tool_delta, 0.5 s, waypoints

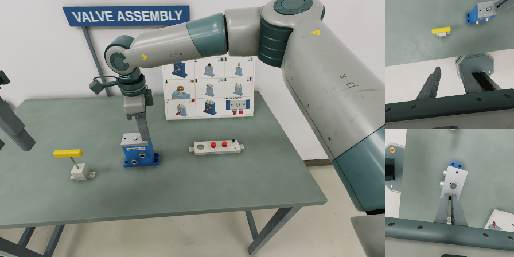R -155 420 413, 0 100 0, -20 0 98, 8. L -354 263 234, 0 100 0, 100 0 8, 48. Camera 559, 0 69 73, 100 0 0

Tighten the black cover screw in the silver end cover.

R500500498500500500515 L500500500
